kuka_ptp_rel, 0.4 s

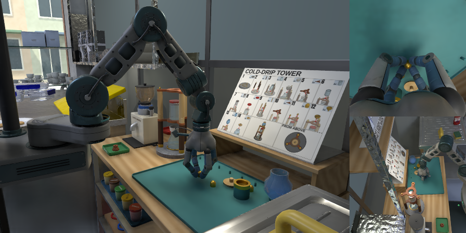R joints 53 -40 35 115 0 30 -6, 506 -215 798, 0 0 -100, 99 -13 0, 15, tips 0 -17 156, 17 0 157, 0 18 156, -17 0 157. Torso joints 584. Base. Camera 19 -871 1192, 49 84 -23, 86 -50 0

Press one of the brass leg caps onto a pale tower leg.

PTP_REL {A1 -2.28, A2 -2.68, A3 -15.09, A4 5.23, A5 0.45, A6 10.04, A7 3.32}
GRIP(0.7)
